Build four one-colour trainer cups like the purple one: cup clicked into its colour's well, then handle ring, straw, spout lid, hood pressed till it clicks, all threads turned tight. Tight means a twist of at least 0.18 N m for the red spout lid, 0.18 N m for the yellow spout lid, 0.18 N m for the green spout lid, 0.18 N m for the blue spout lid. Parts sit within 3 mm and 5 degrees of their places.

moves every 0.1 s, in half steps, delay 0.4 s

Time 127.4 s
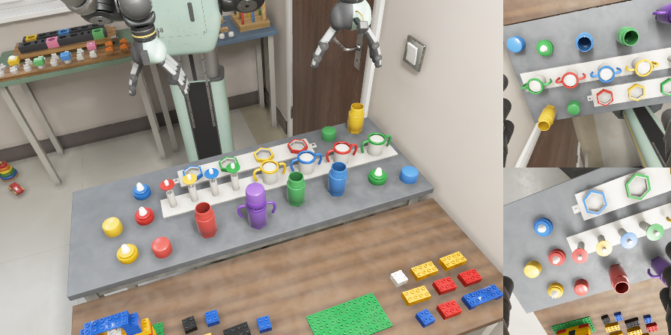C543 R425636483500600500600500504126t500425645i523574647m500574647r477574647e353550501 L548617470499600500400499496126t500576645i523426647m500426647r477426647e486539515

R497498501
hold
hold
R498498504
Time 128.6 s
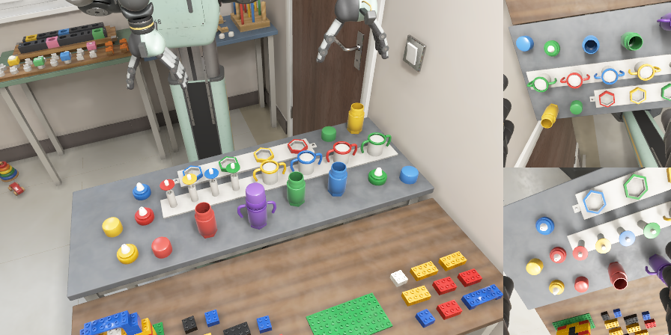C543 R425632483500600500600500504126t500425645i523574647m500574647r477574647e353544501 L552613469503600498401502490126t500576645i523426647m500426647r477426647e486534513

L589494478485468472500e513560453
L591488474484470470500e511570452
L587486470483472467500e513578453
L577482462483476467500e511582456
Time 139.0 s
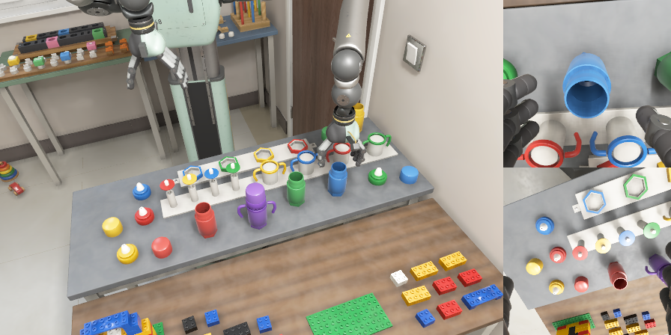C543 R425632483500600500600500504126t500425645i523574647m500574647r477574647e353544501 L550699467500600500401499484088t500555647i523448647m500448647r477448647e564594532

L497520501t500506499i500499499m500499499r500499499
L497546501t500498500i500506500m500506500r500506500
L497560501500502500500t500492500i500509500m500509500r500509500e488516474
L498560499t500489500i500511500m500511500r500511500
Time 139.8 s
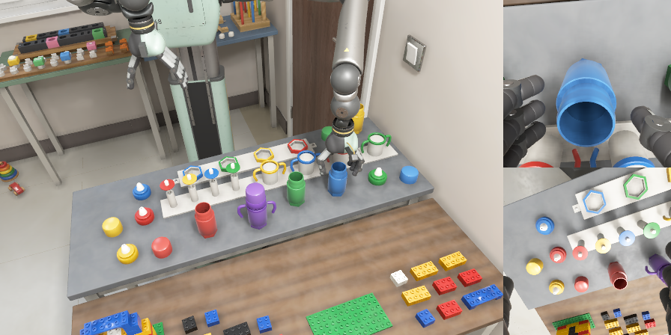C543 R425632483500600500600500504126t500425645i523574647m500574647r477574647e353544501 L550709466499600500401499485072t500547645i523457647m500457647r477457647e562596529

Lt500500499i500505500m500499500r500505500
L499498502t500499500i500501500m500501500r500501500
Lt500482496i500507498m500511497r500507498
Lt500464487i500516494m500522494r500516494
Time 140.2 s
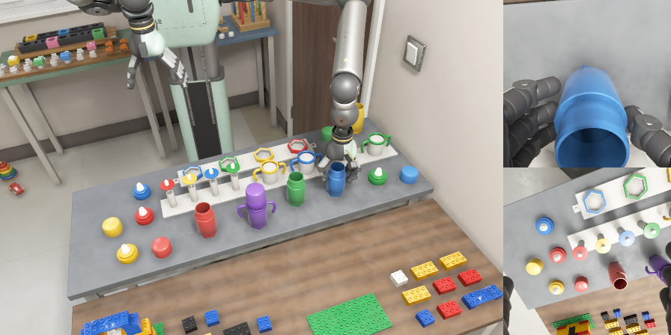C543 R425632483500600500600500504126t500425645i523574647m500574647r477574647e353544501 L550715466499600499401499484052t500539645i523471647m500469647r477471647e561599527

Lt500451476i500524491m500530490r500525491
Lm500531489
Li500524491m500533489r500525491
L499496502
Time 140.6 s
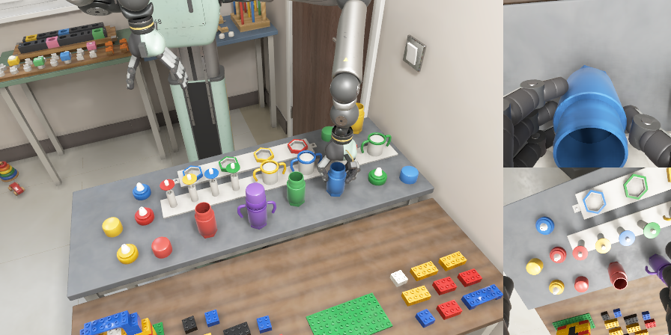C543 R425632483500600500600500504126t500425645i523574647m500574647r477574647e353544501 L550715466499600499401499485050t500536645i523476646m500469647r477476646e561599527

Lr500526490
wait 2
R489498495e498498504 L499490502
R478500482e493492510 L497476501
R453510459e481494511 L496452503
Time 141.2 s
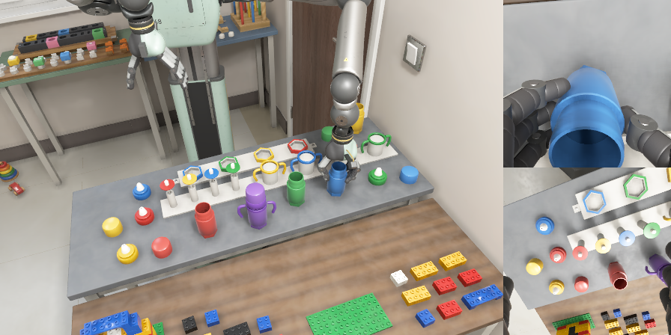C543 R425632483500600500600500504126t500425645i523574647m500574647r477574647e353544501 L550715466499600499401499485048t500534644i523477646m500468647r477476646e561599527

R431526437e470508503 L492428503
R414552417 L472408506
R405576408 L447400512501502498500
R402594404 L418398517501504498500
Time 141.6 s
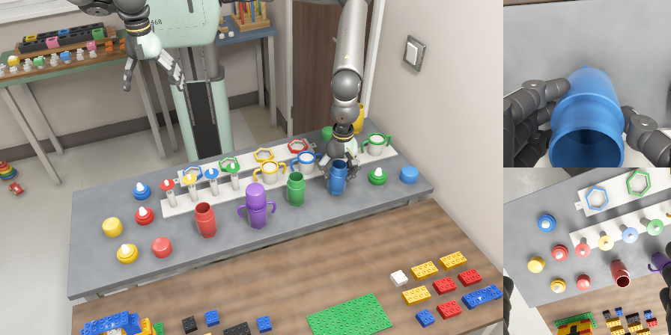C543 R422632480500600500600500504126t500425645i523574647m500574647r477574647e352543502 L550711466499600499401499485048t500534644i523477646m500468647r477476646e562598528

R402604404 L390398523502504501500e489458490
R404606405e477580462 L376412530502504501500
R406602406e478596460 L370430531502506501500
R411596413e485596463 L367456530502506501500e460458446
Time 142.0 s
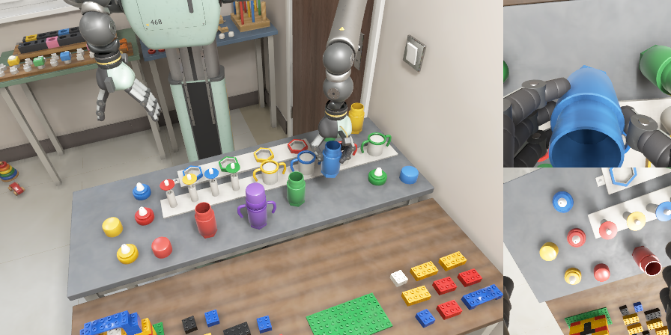C543 R403646461501600500600499504126t500425645i523574647m500574647r477574647e343548500 L542692468500600498401499486048t500534644i523477646m500468647r477476646e564592533

R426582425e496584471 L367478530502506501500e448456434
R449556450e504556479 L368492532e440468428
R472530475 L368500532502504501500e432482421
R491510491 L369508535500506500500e419488417
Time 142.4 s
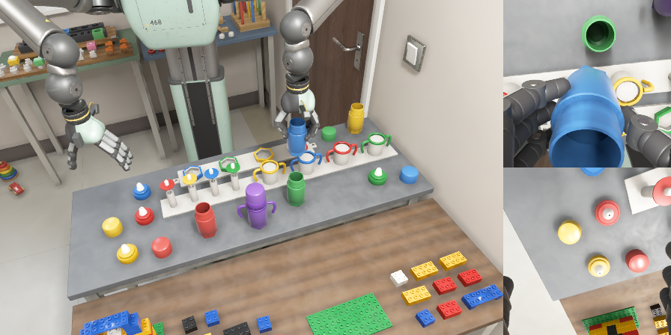C543 R383669439501600501600499504126t500425645i523574647m500574647r477574647e337566492 L516674474499600498401499489048t500534644i523477646m500468647r477476646e561584530

L371520534499506502500e409498419
R501498503 L370544531501506503500
L369570530
L369588530499504502500
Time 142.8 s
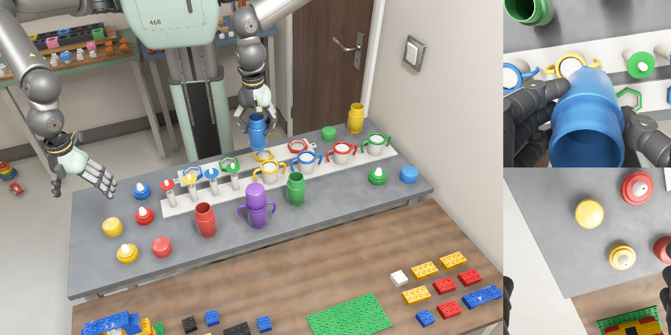C543 R373680429500600500600500504126t500425645i523574647m500574647r477574647e336578488 L486673480500600499400500493048t500534644i523477646m500468647r477476646e549576515

L371596530499506502500
L382590530499506502500
L404574526
L435550519499502502500
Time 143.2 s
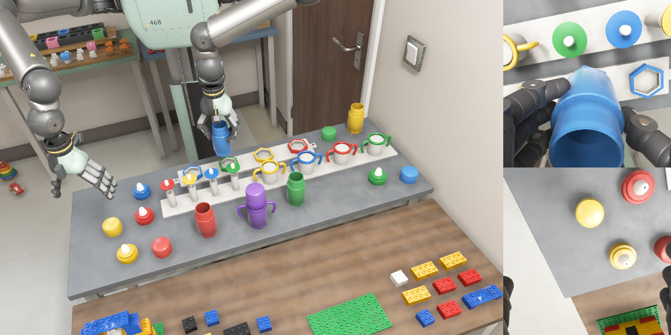C543 R373680429500600500600500504126t500425645i523574647m500574647r477574647e336578488 L458685486500600500400500497048t500534644i523477646m500468647r477476646e526580496

L466528510
L489510504
Lt500454478m500534488
hold
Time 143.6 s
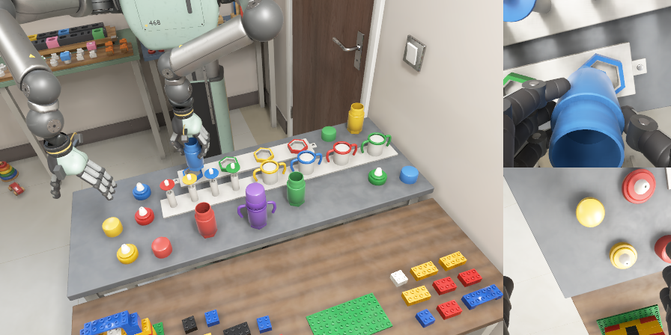C543 R373680429501600500600499504126t500425645i523574647m500574647r477574647e336578488 L434704492500600500400500500048t500534644i523477646m500468647r477476646e499595485

hold
L501498503
hold
R503496504 L504500502
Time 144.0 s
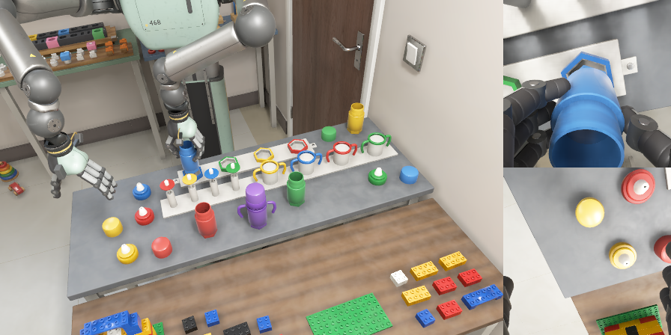C543 R373680429500600500600500504126t500425645i523574647m500574647r477574647e336578488 L431706492500600500400500500048t500534644i523477646m500468647r477476646e494599484

R502496505 L505500503
hold
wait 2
L498504499499500497500
L496510498500502496500
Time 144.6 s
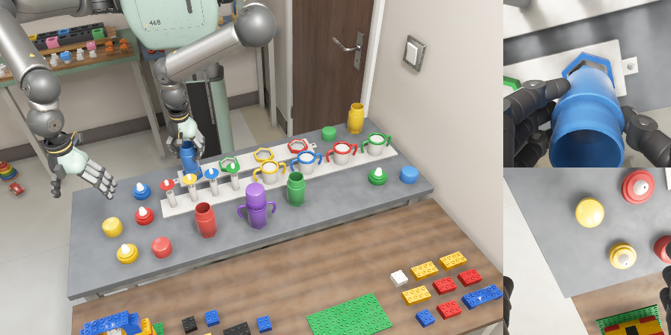C543 R373680429501600500600499504126t500425645i523574647m500574647r477574647e336578488 L431706492499600500400499500048t500534644i523477646m500468647r477476646e495599484

L497516501500502496500
L499520502
L502520501
L502520501
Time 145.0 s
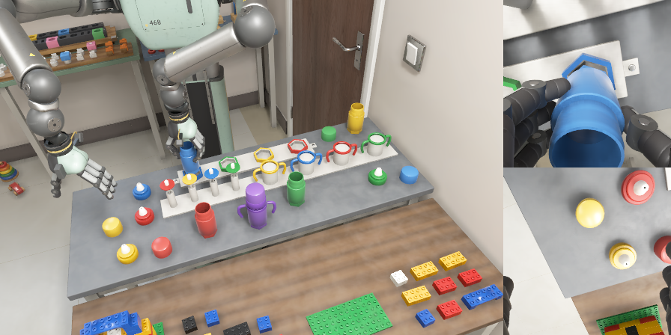C543 R373680429501600500600500504126t500425645i523574647m500574647r477574647e336578488 L431707492501600499400501500048t500534644i523477646m500468647r477476646e494599484

L502520501
L501518503
L501526503
L501530503t500454476m500531490r500525491
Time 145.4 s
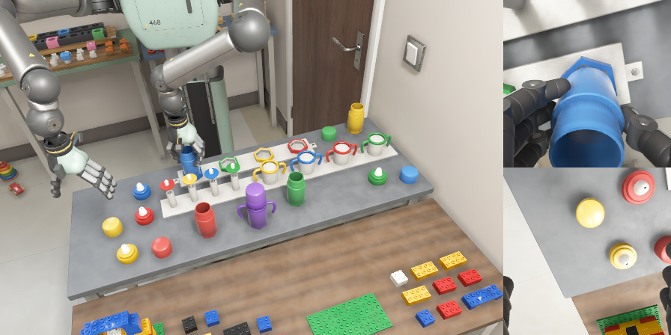C543 R373680429501600500600499504126t500425645i523574647m500574647r477574647e336578488 L431712492502600500400502501048t500534644i523477646m500468647r477476646e491602484

L502532501
R501500498
L504526502
L504520502
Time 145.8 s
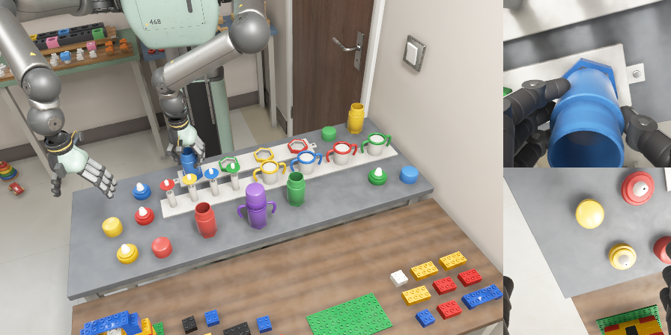C543 R373679430500600499600500504126t500425645i523574647m500574647r477574647e336578488 L431713492502600499400502501048t500533644i523477645m500468647r477476646e490603484

L504514502
L504506502
hold
hold
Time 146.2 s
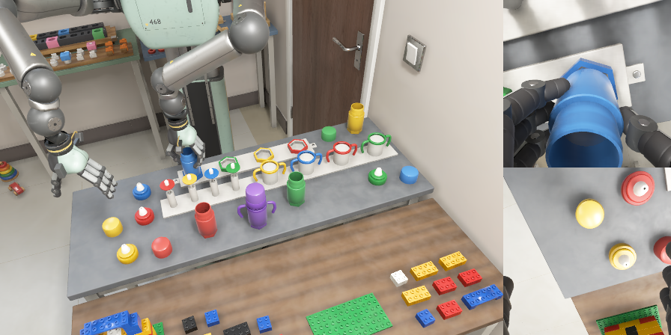C543 R373680430501600500600500504126t500425645i523574647m500574647r477574647e336578488 L430713492503600499400503501048t500533643i523477645m500467646r477475645e490603484

L504502502
L504498502
hold
L504496502
